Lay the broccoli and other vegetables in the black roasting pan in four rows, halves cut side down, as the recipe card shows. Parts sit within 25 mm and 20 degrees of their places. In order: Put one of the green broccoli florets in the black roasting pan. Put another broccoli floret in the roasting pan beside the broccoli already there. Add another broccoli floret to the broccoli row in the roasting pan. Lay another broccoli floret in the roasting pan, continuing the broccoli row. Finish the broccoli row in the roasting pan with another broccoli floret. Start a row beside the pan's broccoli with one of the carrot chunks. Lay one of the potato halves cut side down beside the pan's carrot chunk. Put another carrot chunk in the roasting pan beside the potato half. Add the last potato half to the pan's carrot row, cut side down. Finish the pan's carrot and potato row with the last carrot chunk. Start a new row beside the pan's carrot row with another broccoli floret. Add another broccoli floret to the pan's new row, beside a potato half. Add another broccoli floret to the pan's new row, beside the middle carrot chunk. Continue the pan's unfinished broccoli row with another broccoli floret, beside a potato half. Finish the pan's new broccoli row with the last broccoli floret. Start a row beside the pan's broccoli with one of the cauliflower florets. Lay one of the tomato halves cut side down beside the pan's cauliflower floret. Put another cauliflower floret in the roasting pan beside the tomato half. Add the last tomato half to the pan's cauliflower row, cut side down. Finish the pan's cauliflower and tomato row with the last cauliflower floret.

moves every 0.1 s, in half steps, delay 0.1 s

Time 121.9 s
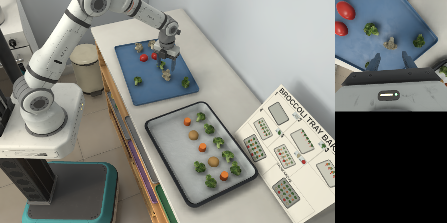C551 R505737510500600499589499455063e445624463

R471518589503510501500
R479520565503508501500
R489518541500506500500
R496512521500504500500
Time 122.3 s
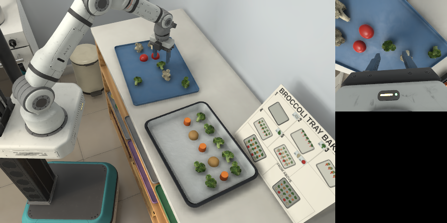C551 R500742527500600499586500448063e444631475

R497506510
hold
hold
hold
R500518500500502500500
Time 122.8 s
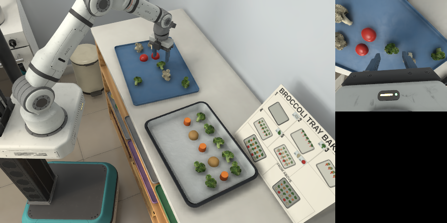C551 R500743528500600500585500448063e444631476

R500536500500504500500
R498540501500504500500
R498532501
R499526498
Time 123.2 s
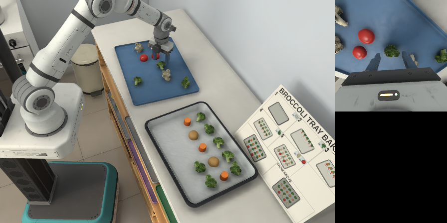C551 R499749529500600500584500446063e446635478

R500524500
R500522500
R500516500500500500479
R500510500
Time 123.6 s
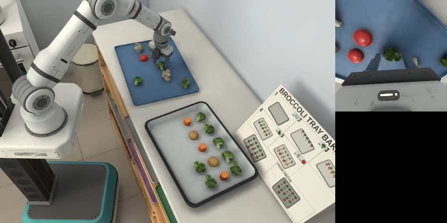C551 R499754528500600500584500446063e447637479

hold
hold
hold
hold
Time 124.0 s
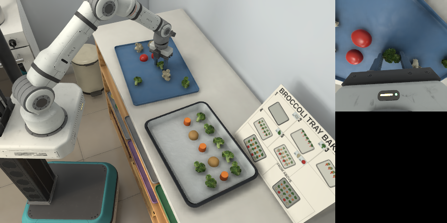C551 R499755528500600500584500446047e447637479

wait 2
R500486500
R499466498
R501438491
R504420477
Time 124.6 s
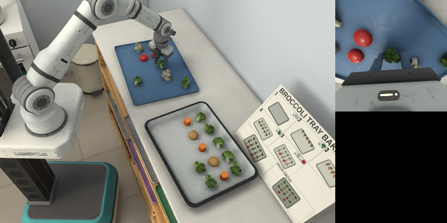C551 R499752528500600500584500446047e446636478

R515426446500498500500
R523446417500496500500
R528468400500492500500
R530482393500490500500
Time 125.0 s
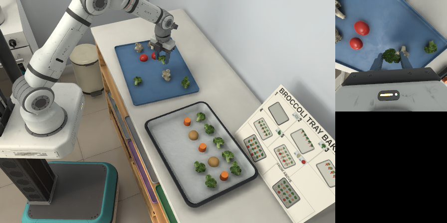C551 R502738518500600500585500447047e443626469

R529492391498490501500
R531498390498490501500
R531500390499488498500
R531500390499488498500
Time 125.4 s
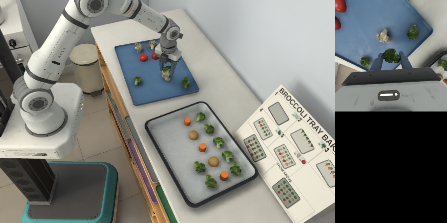C551 R508735495499600500588501453047e445620457

R529498391498490501500
R529500391498490501500
R529500391499488498500
R529498391499488498500
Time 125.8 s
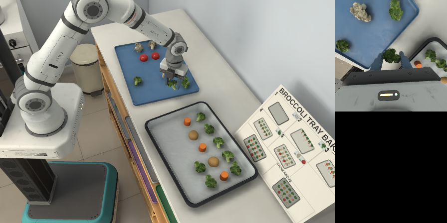C551 R515735472499600500592501461047e447618445

R529498391500490500500
R531500390498490501500
R530502388497490499500
R529500391499488498500
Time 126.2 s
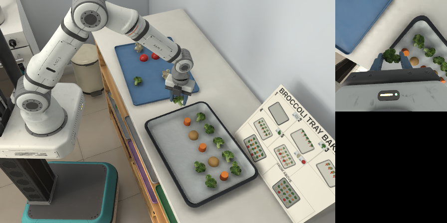C551 R521735448500600500595500469047e450618434

R529500391500488500500
R529504391498490501500
R529510391498490501500
R528512394499490498500
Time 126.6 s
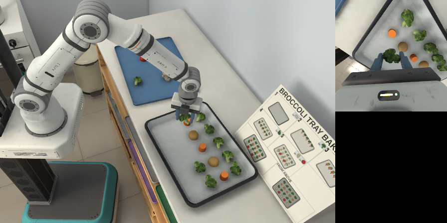C551 R528736422499600500597501478047e455621421

R526516405499490498500
R520522423
R516522448498496501500
R510518470
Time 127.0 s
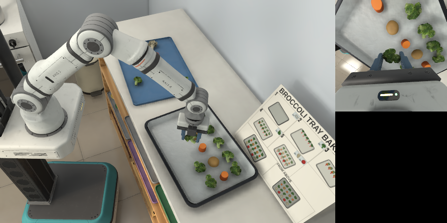C551 R532739405500600500599500483047e458625414

R503510486
hold
hold
hold
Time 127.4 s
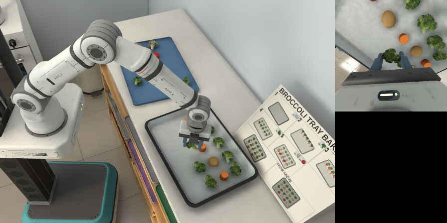C551 R533742400500600500599500484047e460627412

hold
hold
R499520503
R499540503
R501552502
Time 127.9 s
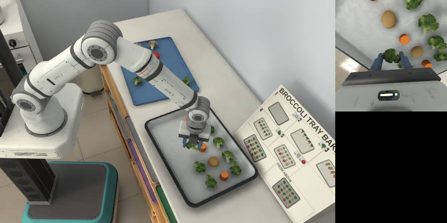C551 R533745401499600500599500484047e461628412

R500550500
R498538501
R498524501501500497510
R500512500501500497509
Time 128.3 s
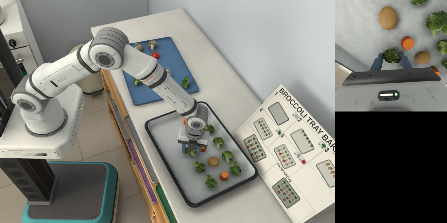C551 R533754401500600500599500484047e465633411

R499506498500500500500
R500502500
hold
hold
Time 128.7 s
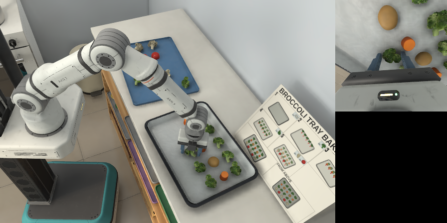C551 R533755401500600500599500484056e465633411

hold
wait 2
R500484500
R498466501
R493438509
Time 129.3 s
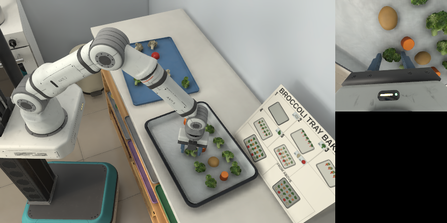C551 R533753401500600500599500484056e465633411

R484420524500502500500
R465428553500506500500
R450452579500512500507
R441474595501522502500
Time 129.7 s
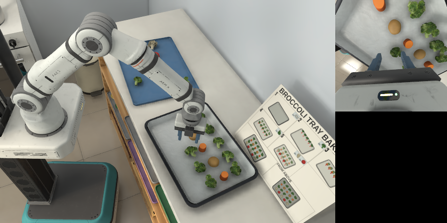C551 R528739409500600500598500481056e457623415

R440486598501528502500
R438494598501530502500
R438498598500530500500
R438500598500530500500
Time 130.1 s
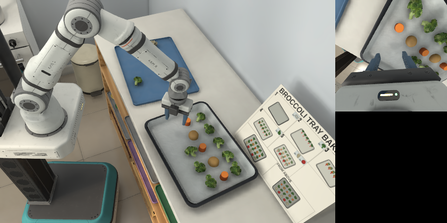C551 R516736430500600500592500462063e448615425

R438500598503530501500
R438500598503530501500
R438500598501530502500
R437500599501528502500
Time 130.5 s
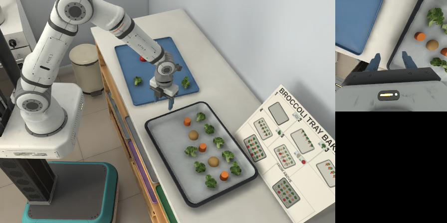C551 R503736451500600500581499442063e440611434

R438500598500528500500
R438502598502530499500
R437502599503530501500
R438504598501530502500
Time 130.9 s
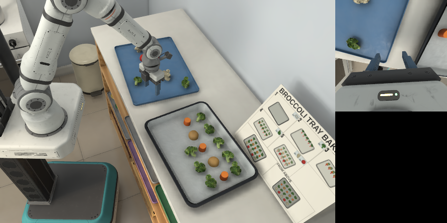C551 R488737474501600500565499424063e432609446

R440508598501530502500
R443516592503530501500
R450520583503530501500
R462522561501524502500
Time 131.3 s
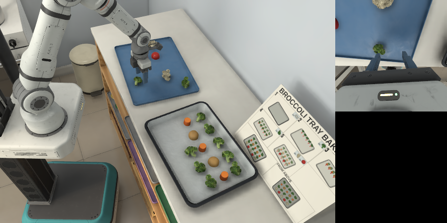C551 R477739492500600500549500413063e429609453

R477520539500518500500
R489514520502510499500
R495506509503506501500
R499502503501502502500
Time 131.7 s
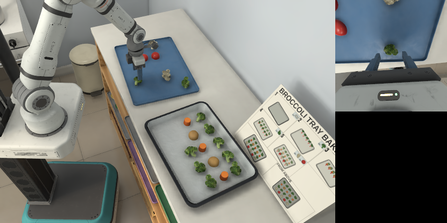C551 R472742499500600500539500408063e428612459

hold
hold
hold
R499518498
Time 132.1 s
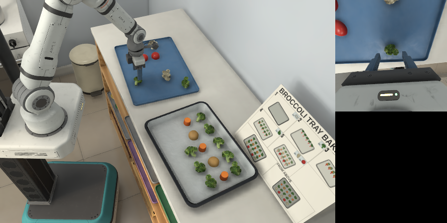C551 R472743499500600500538500407063e429612460

R499536498
R500540500
R500532500
R498526501
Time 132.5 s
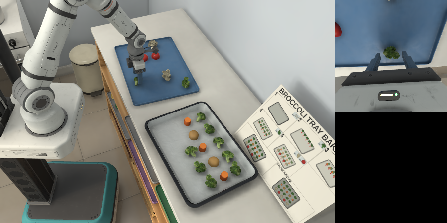C551 R472749499500600500538500408063e431615462

R498524501
R500522500
R500518500500500500480
R500510500
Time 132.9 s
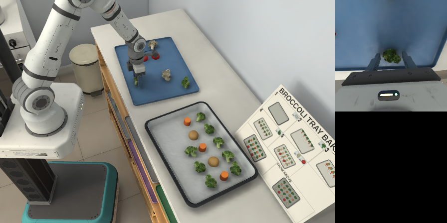C551 R472754499500600500538500408063e434617465

R500504500
hold
hold
hold
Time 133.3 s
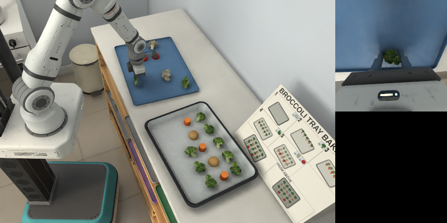C551 R472755499500600500538500408047e435618465

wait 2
R500486500
R501466497
R503438492
R511420480
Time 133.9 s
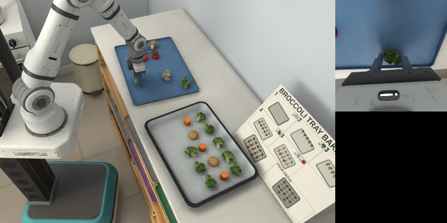C551 R472750499500600500538500408047e433616464

R531426453500496500500
R548446427500490500500
R558468409500482500500
R560482404499478498500
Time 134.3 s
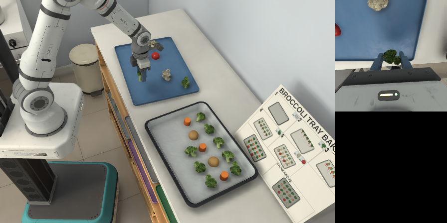C551 R480737487500600501543501410047e429609453

R562494403497476499500
R564498403497476499500
R564500403499476498500
R562500403499476498500
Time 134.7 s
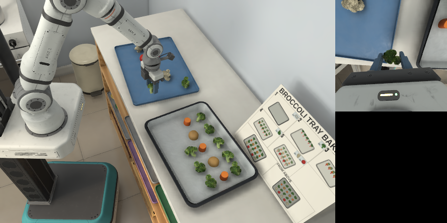C551 R493735467500600500558500418047e433609443

R562502403497476499500
R564502403497476499500
R564504403500476500500
R562504403500476500500
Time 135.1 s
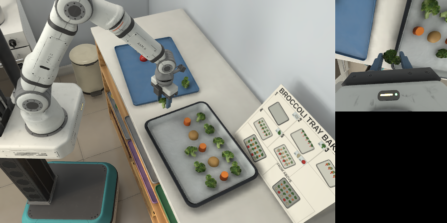C551 R506735446500600500571500430047e440611434

R562508403497476499500
R561512406497476499500
R554520415499480498500
R545524430499486498500
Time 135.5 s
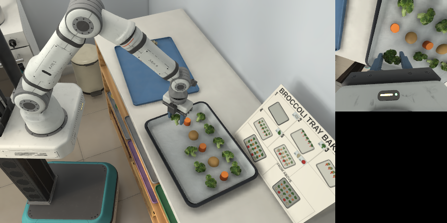C551 R519737426500600500583500444047e448616425

R531522453499492498500
R517518474
R506510489
hold
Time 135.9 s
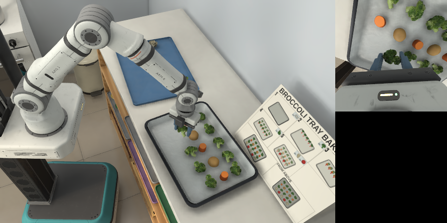C551 R525742417500600500585500448047e455621420

R500500500
hold
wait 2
R500520500
R499540498
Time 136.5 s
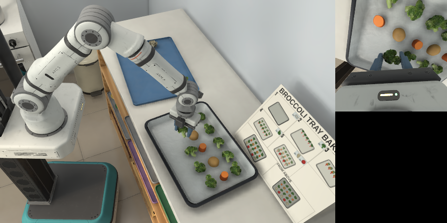C551 R525742417500600500585500448047e455621420

R501552497
R500548500
R500538500
R500524500500500500510
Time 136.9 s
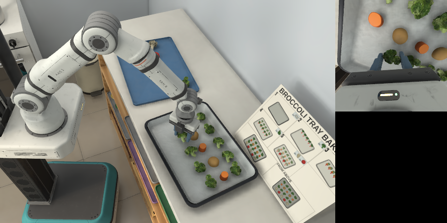C551 R525752417500600500585500448047e460626420

R500512500500500500508
R500504500
hold
hold
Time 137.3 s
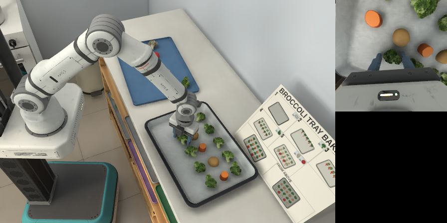C551 R525755417500600500585500448055e462628420

hold
R498500501
hold
R500500500
hold
R500498500
R500486500
R498470501
R499444507
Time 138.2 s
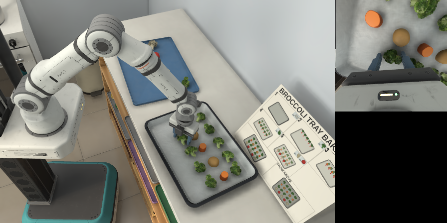C551 R525754417500600500585500448055e461627420

R499426520
R502430549
R504448580500500500503
R506468599501502502500
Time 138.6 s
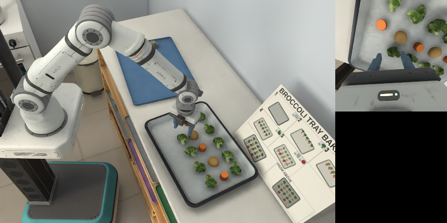C551 R525741422501600500585500448055e455621422

R504482606
R504492606500502500500
R505496608500502500500
R505498608500504500500
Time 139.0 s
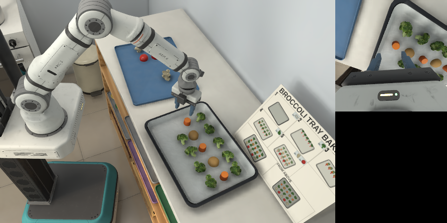C551 R526736444500600500585500447058e453621433

R507500607
R507502607
R505504608502502499500
R504508606
